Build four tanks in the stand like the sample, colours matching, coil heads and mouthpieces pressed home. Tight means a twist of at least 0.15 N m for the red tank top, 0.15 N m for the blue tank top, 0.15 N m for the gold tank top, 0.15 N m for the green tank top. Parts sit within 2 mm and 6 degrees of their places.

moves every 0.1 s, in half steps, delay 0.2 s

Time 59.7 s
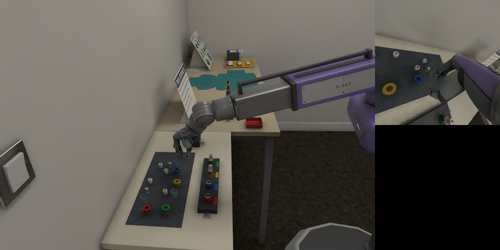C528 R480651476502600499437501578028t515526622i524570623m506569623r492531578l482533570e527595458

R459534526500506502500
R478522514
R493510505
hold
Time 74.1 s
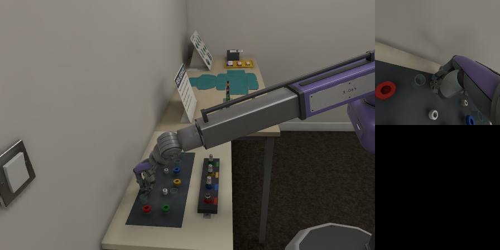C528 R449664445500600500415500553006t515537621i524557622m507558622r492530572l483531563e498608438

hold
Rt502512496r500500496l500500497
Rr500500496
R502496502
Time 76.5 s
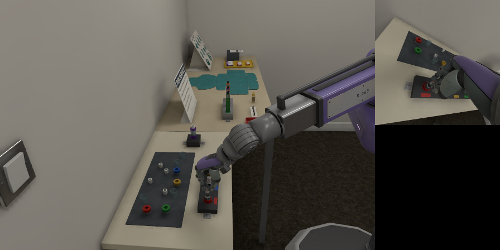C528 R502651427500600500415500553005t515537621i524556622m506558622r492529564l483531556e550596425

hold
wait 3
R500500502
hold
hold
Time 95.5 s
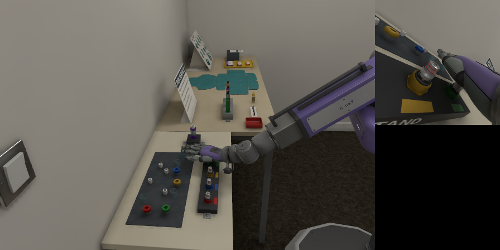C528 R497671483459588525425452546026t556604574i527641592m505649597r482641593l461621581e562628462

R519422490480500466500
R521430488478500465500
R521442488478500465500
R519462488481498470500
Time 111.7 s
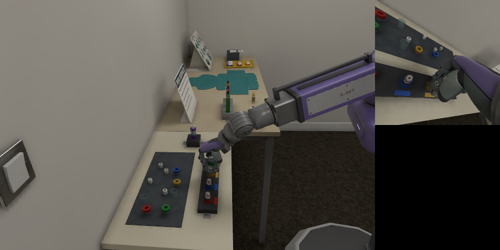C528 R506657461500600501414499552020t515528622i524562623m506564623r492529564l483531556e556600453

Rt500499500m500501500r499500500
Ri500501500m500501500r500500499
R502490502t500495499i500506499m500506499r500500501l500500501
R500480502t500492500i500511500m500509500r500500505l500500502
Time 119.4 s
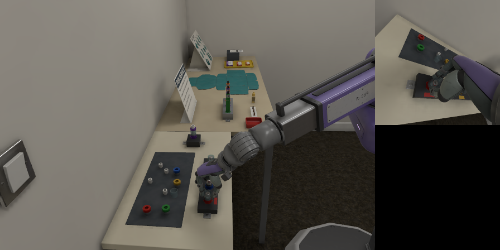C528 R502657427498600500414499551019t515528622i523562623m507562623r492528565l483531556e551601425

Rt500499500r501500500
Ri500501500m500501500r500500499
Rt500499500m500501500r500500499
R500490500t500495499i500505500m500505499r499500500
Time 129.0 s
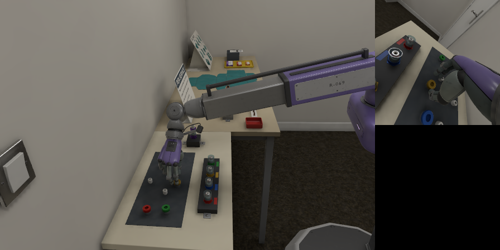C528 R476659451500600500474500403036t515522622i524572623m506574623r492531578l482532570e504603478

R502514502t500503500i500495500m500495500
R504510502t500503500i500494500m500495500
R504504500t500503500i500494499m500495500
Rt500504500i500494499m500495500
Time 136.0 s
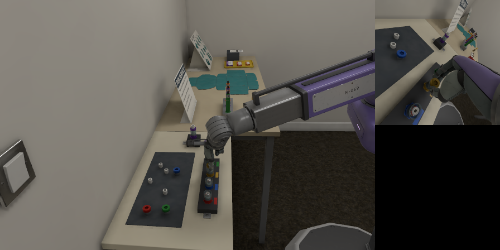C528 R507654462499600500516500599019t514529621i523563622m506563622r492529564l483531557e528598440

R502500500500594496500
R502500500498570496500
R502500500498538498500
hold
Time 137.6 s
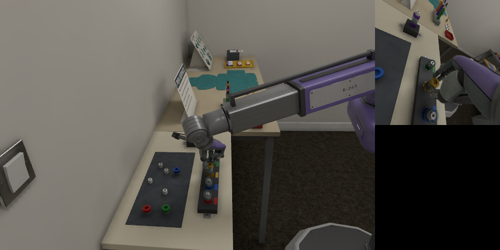C528 R506653462500600499538500593028t515524622i524568623m506567623r492529564l482531556e526598440

R504496500500382502500i500502500r499501509l500500508
R504496502500382502500l500501511
R502498502500382502500r499502508l500501510
R502498500500382502500i500501500r500501503l500500505
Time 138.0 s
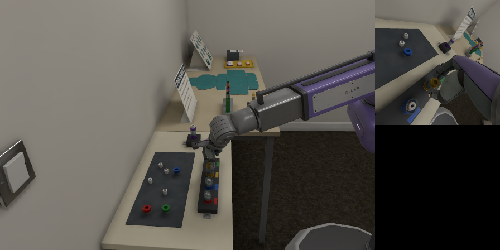C528 R507653462501600500461500592031t515524622i524570623m506570623r492529570l482531561e547597444

R502498502498384502500r500501503l500501504
R504498502498392502500r500501502
R502496504498398502500
R502496504498402504500l500501502
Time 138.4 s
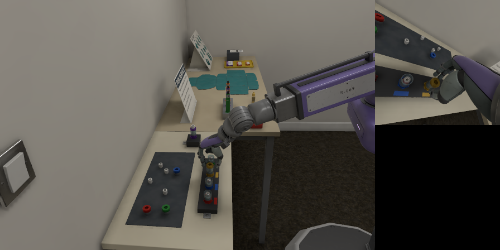C528 R507653461502600501407501537032t515524622i524571623m506571623r491531577l482531569e558597459

R500496504498402502500
R500498504498402502500
R500498502498394500500
R500498502496388500500
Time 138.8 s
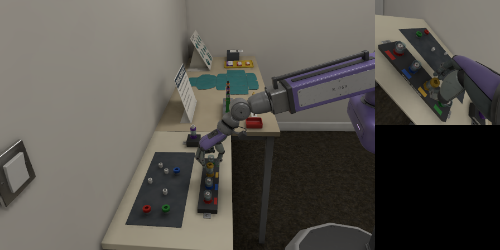C528 R507653462501600501402501479032t515524622i524571623m506571623r491531578l482532570e558597470

R500496502496384500500
R498496502496382500500
R500496502498382498500
R500498502498384498500
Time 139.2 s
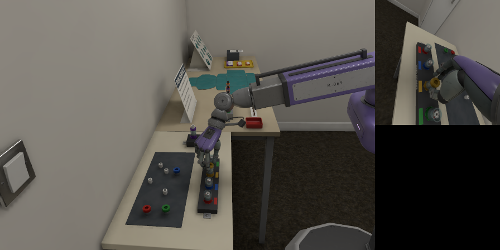C528 R507653462499600502451501413032t515524622i524571623m506571623r491531578l482532570e539597485

R502496502498384498500
R500496500498384498500
R500496500500382496500
R500498500500388496500
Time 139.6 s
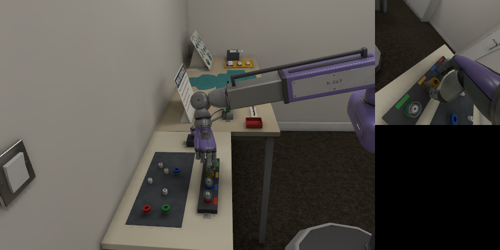C528 R507653462498600501528501404032t515524622i524571623m506571623r491531578l482532570e518598483

R502498502500406496500
R502496500500432498500
R502496502500462498500
hold
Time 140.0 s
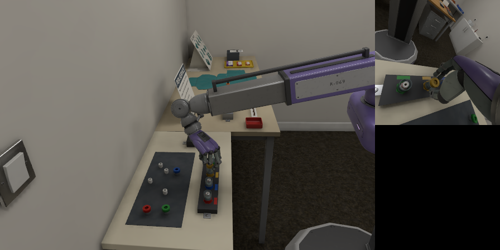C528 R507653462499600500583501444032t515524622i524571623m506571623r491531578l482532570e506598472

hold
hold
Ri500501500
Rt500504500i500498500m500496500
Ri500497500m500495500
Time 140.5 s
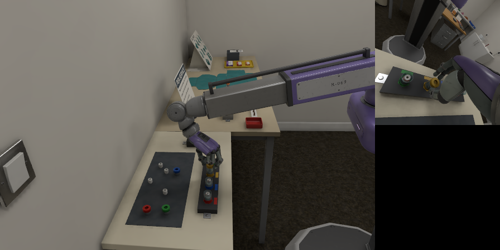C528 R507653462500600500588500453032t515524622i524571623m506571623r491531578l482532570e505598471

Rt500504500
Rt500504500i500497500m500495500
Ri500497500m500495500
Rt500499500i500497500m500499500
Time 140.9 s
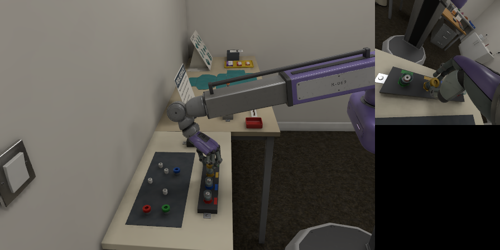C528 R507653462500600500588500453024t515528622i524568623m506566623r491531578l482532570e505598471

Ri500497500m500501500
Ri500496500
R502498500i500496500
Rt501505499i499499500m500496499r500500499l501500500
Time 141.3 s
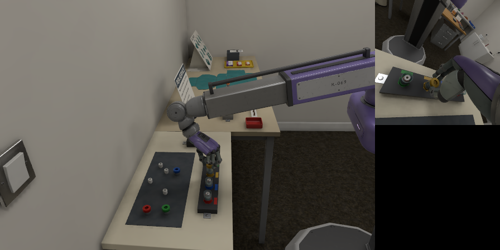C528 R507653462500600500588500453023t515527622i524565623m506566623r491531578l482532570e505598471

Rt501510498i499498499m500494498r500499496l501499497
Rt501508498i499499499m500496498l502499496
R502498502500502500500t501507498i500497499m500496499r500499496
R502498502500506500500t501508498i500495499m499495499r500499496l502499496
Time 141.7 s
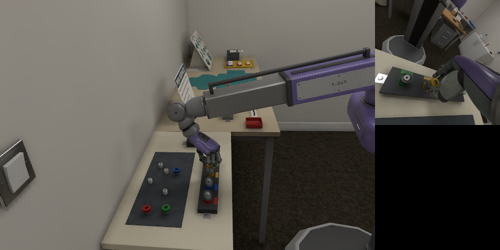C528 R507653462500600500588500453021t515529622i523565623m507564623r491531576l482531568e505598471

R504500502500522500500t500509497m499494498r500499496l501499496
R504500502500540502500i499495499r500499496l501499496
R502500502500568502500i499495499m500494498r500499496l501500496
R502500502500592502500t501511497i499494499m500493498r500499496
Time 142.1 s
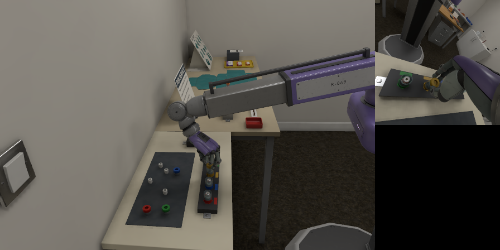C528 R507653462500600501581500441020t514529621i524564623m506564623r492530572l483530563e507599474

R502500502498610500500t502512497r500499496l501500497
R502500502498616502500t502514496i499493498m500492497r500499496l500500498
R502500502498618502500r500500496
R502500502500618502500r500500496l500501499
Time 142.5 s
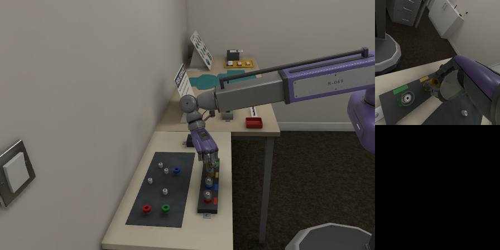C528 R507653462500600500526500403019t515530621i524564623m506564623r492528568l484530559e520598484

R502500500500618502500l500501499
R502500500500616502500r500500497
R504500500500616502500
R504500502500616502500
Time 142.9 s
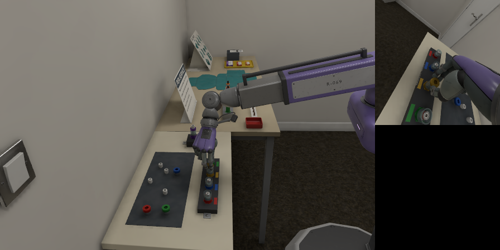C528 R507654462501600500449501414019t515529621i524564622m506564623r492528565l483531557e542598484

R502500502502612502500
R502500500502606502500
R502500500502600502500
R502500500502598502500
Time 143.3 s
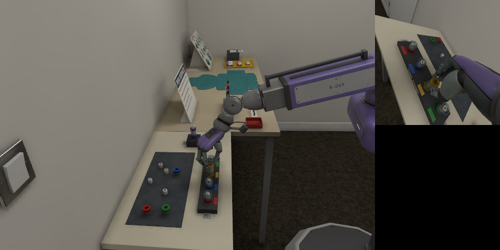C528 R507654462501600500406501465019t515530621i524564622m506564623r492528565l483531556e554597476

R502500500502598502500
R502500500502604500500
R502500500502612500500
R500500500502618500500
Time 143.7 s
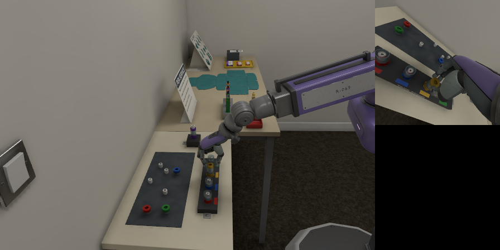C528 R507654462501600499408501538019t515530621i524564622m506564623r492528565l483531556e558597458

R500500502504618500500
R500500502504618500500
R500500502502618498500
R502500500500616498500
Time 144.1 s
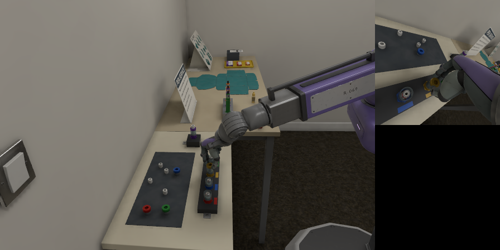C528 R507654462499600499463500593019t515530621i524564622m506564623r492528565l483531556e545598443

R502500500500616498500
R502500500500618498500
R500500502500616498500
R500498502500600496500
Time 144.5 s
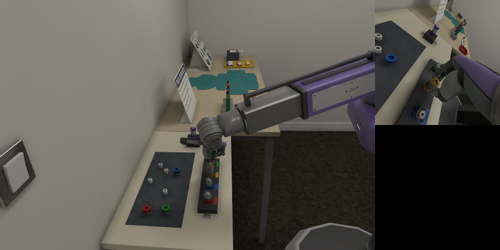C528 R507654462498600500530501595019t515530621i524564622m506564623r492528565l483531556e530598439

R502498502500578496500
R502500500500548498500
hold
hold
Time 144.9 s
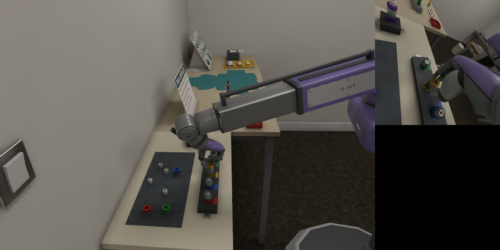C528 R507654462499600501582500558019t514530621i524563622m506564623r492528565l483531556e511599446

hold
R502498502t501508498i499496499m500495498
Rt500501500i500499500m500499500r500500499
Rt500499500i500501500m500501500r500500499
R502498500498496500500r499500500
R502496500498476500500t500500499i500501500m500501500r499500500
R502496500500450500500t500499500i500501500m500501500r500500499
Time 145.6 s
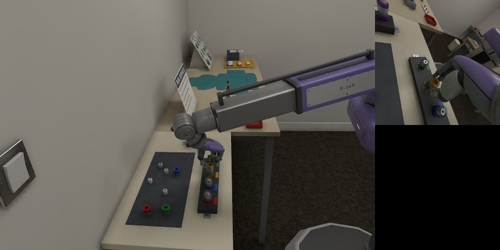C528 R507654462500600501583500556021t514528622i524564623m506564623r492528565l483531556e511599446

R502498500500420500500t500496500i500504500m500504500r501500500
R502498502500398500500
R502498502500386500500t500498500m500504500r500500502l500500502
R504496502502382502500m500503500r499500505l500499505
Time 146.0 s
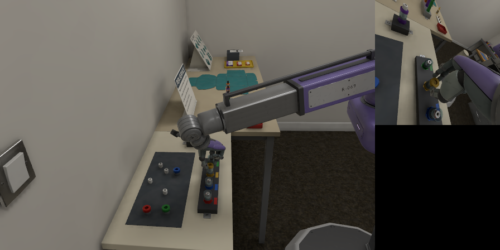C528 R507653462500600500562500578025t514526622i524566623m506567623r492528565l483531557e517598442

R504498500502384502500t501500500i499501500r499502509l500500508
R502498500500384502500i499502500l500500507
R502498500500382502500r500502506l500501507
R504498502500384502500r500501503l500501505
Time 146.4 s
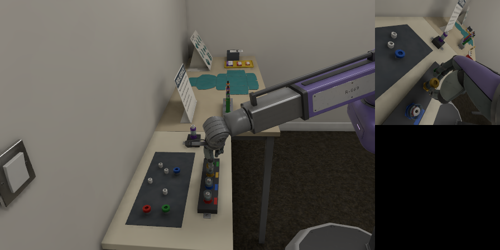C528 R507654462501600500479500598031t515524622i524569623m506571623r492529572l483531563e542598442

R504498500498382502500r500501503l500502505
R502496502498384502500l500501502
R502496502498392502500l500501502
R502496504498400504500
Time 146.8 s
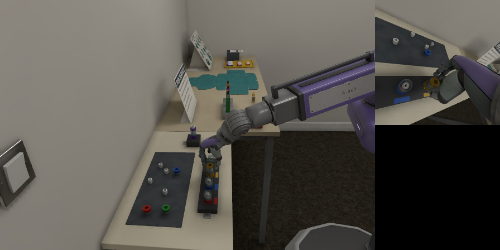C528 R507654461502600500415501553032t515524622i523571623m506571623r492531578l482532569e557597455

R500498504498404504500
R500496504498402502500l500500501
R500498504498400502500
R500496502496394500500
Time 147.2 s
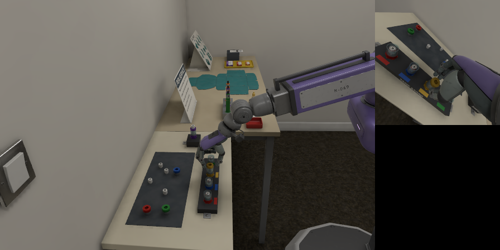C528 R507654462501600501401501487032t515524622i523571623m506571623r492531578l482532570e557597470

R500498502496388500500
R500496502496382500500
R500496502498382500500
R500496502498382500500
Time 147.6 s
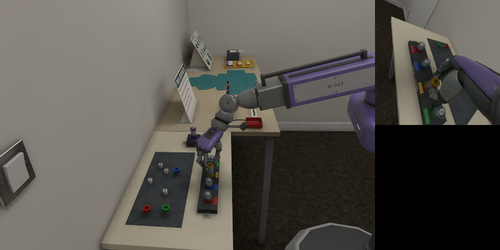C528 R507654462500600502427501431032t515524622i523571623m506571623r492531578l482532570e549597480

R500498500498382498500
R500498502498384498500
R500496502498382496500
R500496502500382496500
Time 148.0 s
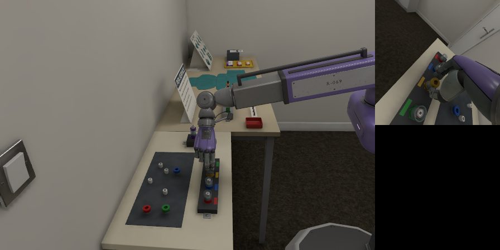C528 R507654462499600501498501400032t515524622i523571623m506571623r492531578l482532570e529598486

R500496500500388496500
R502496500500406498500
R502496500500432498500
R502496500500462498500
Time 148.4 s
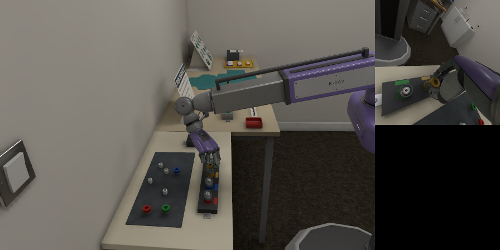C528 R507653462499600500575501434032t515524622i523571623m506571623r492531578l482532570e508598475

hold
R502498502
hold
Ri500502501m500499500
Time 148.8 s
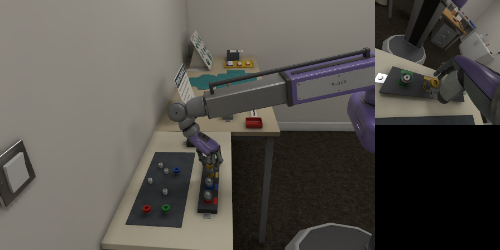C528 R507653462500600500589500453032t515524622i523571623m506571623r492531578l482532570e505598471

Rt500503501i500498501m500495500
Rt500504500i500496500m500494500
Rt500505500i500492500m500494500
Rt500505500i500491499m500494500
Rt500499500m500497500
